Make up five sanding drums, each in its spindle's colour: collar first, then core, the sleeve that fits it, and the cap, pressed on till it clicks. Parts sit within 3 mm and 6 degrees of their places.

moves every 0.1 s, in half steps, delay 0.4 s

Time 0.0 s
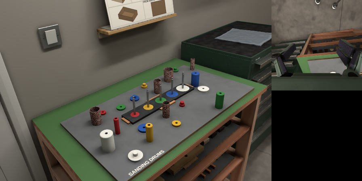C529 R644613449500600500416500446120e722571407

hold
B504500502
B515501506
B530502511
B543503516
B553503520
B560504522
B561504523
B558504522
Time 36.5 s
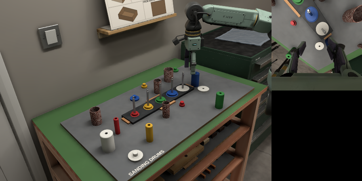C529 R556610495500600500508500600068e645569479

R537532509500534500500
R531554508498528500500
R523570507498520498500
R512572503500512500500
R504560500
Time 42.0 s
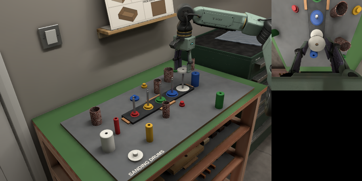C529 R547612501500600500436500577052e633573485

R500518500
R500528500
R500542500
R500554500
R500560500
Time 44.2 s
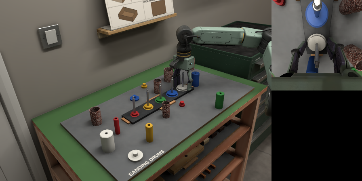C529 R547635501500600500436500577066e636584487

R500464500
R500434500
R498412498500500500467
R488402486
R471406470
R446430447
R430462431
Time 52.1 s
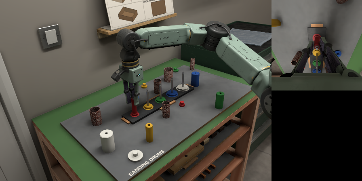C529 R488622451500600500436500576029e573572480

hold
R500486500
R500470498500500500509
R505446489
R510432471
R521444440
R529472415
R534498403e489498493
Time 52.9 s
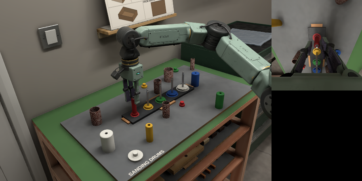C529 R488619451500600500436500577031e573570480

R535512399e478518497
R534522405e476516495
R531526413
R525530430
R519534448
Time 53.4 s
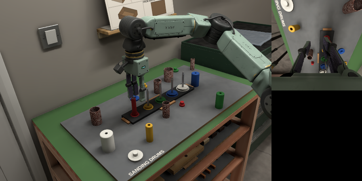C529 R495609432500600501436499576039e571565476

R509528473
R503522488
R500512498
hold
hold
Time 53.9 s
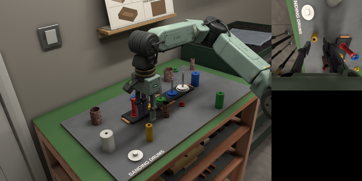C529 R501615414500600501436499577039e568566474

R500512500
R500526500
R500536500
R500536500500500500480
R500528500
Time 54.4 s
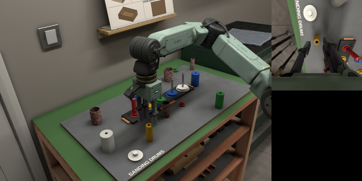C529 R502618413500600500436500576039e567567474

R500514500
hold
hold
R500488504
R501474510
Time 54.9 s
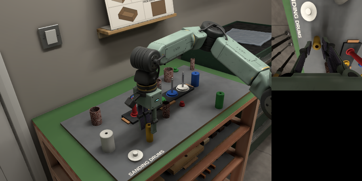C529 R502626413500600500436500576029e566570476

R500456532
R501446557
R501442577
R501442587
R503446591
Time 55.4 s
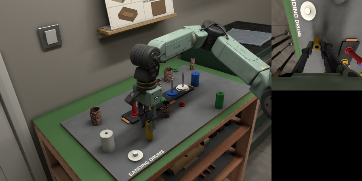C529 R502623414500600500435500576024e567569476

R503448593
R502450595
R502452595
R501458593
R501466587
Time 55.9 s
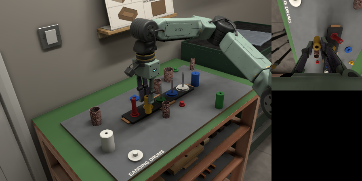C529 R502607438500600500436500576024e580567480

R502488569
R500506548
R499518524
R499518508
hold
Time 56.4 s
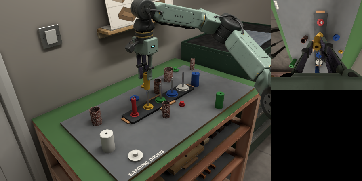C529 R503597461500600500436500576024e586566482

R500504498
hold
hold
R500504500
R500508500
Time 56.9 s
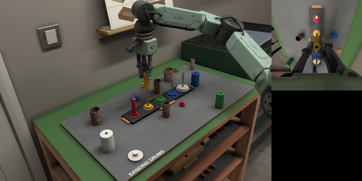C529 R503600464500600500436500577024e587568483

R500512500
R500512500
R500514500
R500516500
R500528500
R500538500
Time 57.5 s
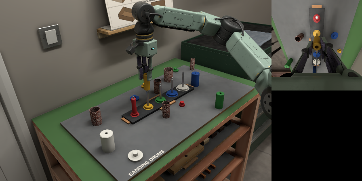C529 R503602464500600500436500576024e587568483

R500550500
R500554500
R500552500
R500544500
R500532500
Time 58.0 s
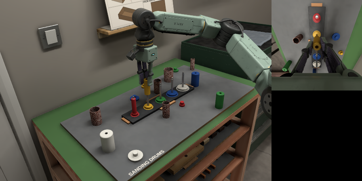C529 R503608464500600500436500576024e587571485

R500520500
hold
R500502500
hold
hold
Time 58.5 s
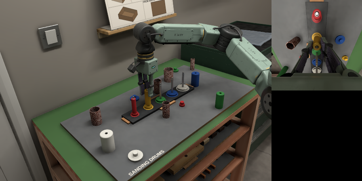C529 R503621464500600500436500577024e589577487

R500500500500500500513
hold
hold
hold
hold
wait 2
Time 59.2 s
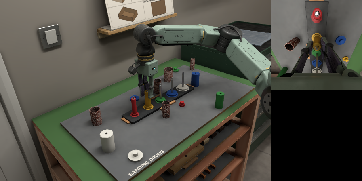C529 R503622464500600500436500577029e589577487

hold
R500486500
R502470500500500500509
R514446500
R531432498
R561442497
R587464495
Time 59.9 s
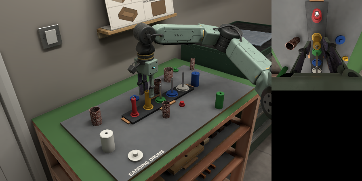C529 R503620464500600500436500577037e589577487

R601488494
R608500493
R610508493
R610510493e610500491
R608512493e611496481
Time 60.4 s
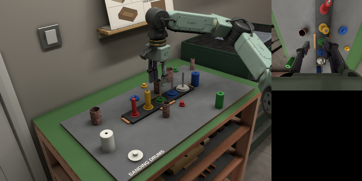C529 R517607463499600501436499576046e599571487

R610512493e609510479
R608512493e613510470
R605514495e616502456
R604516493e613510451
R597520494e608506441
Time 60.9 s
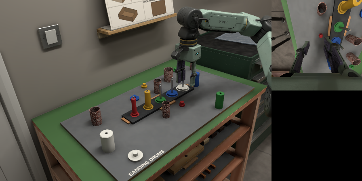C529 R546609461499600501436499576046e627572486

R579526496e587510446
R557528497e559520463
R529526497e533512478
R512520499e516496484
R504510500e503490490
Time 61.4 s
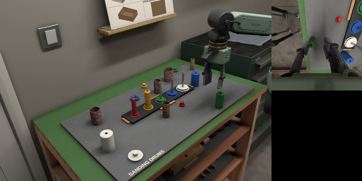C529 R572613460499600501436499577046e656575475

R500504500
hold
hold
R500514500
R500526498
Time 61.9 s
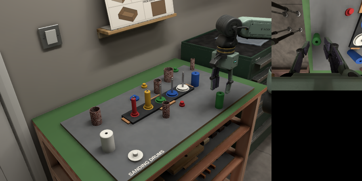C529 R578618459500600500436500576046e666576468

R500536498
R500534500500500500480
R500526500
R500516500
hold
hold
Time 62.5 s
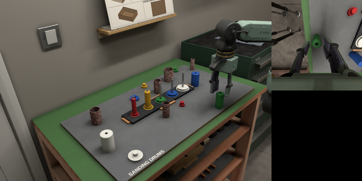C529 R578623459500600500436500577046e666578469

R498490502
R492476503
R469460508
R443448517
R423446523
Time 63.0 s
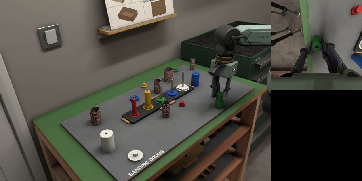C529 R578626459500600500436500577030e666580469

R412450525
R408454525
R406456527
R408458525
R408458527e407482521
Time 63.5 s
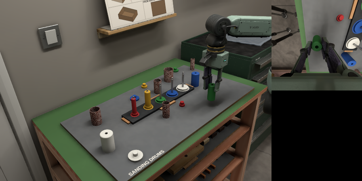C529 R565615463500600500436500576030e650569476

R406458527e400500526
R408462527
R408468527
R416476526
R433494520
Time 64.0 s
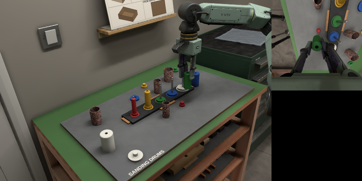C529 R543604469500600500436501576030e630562481

R454510514
R477520507
R492520503
R500512500
hold
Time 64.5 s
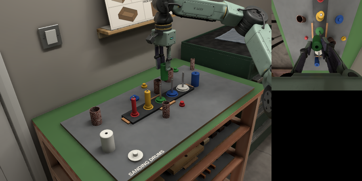C529 R521597475501600500436501577030e607561483

hold
hold
R500504500
R500508500
R500512500
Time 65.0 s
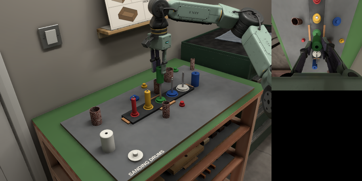C529 R518600476500600500436500576030e605562484

R500512500
R500514500
R500516500
R500526500
R500538500
R500550502
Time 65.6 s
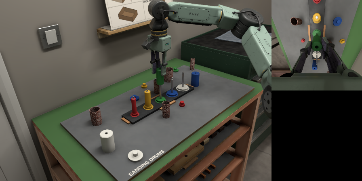C529 R518603476500600500436500576030e605563484

R500556502
R500554500
R500544500
R500532500
R500518500
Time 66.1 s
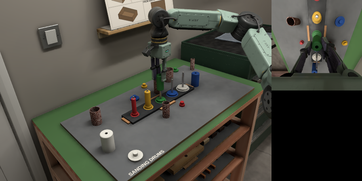C529 R518611476500600500436500576030e606567486

R500508500
hold
hold
R500500500500500500513
hold
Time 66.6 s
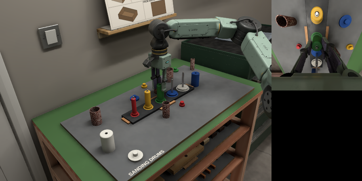C529 R518621476500600500436500576030e607571488

hold
hold
hold
hold
R502484500
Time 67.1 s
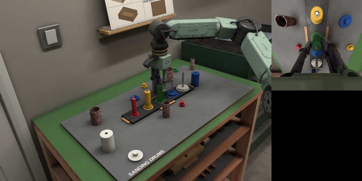C529 R518621476500600500436500577038e607571488

R505468505500500500509
R524450519
R546440536
R568450551
R583468563
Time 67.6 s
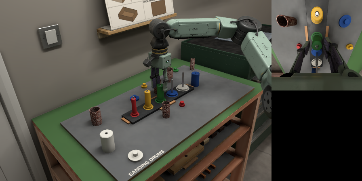C529 R518618477500600500436500577044e607570487

R590484568
R592492568
R592496570
R590500570
R584512567
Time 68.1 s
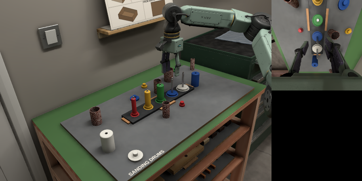C529 R533608488499600500436499577052e619568486

R579524560
R561538546
R537546527
R515542512e517510496
R505528505e507494495
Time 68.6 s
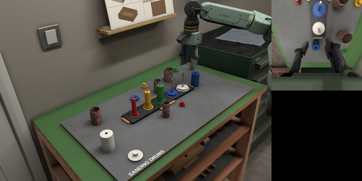C529 R557608506499600500436500576052e639573483

R502514500e505492495
hold
hold
hold
R500512498
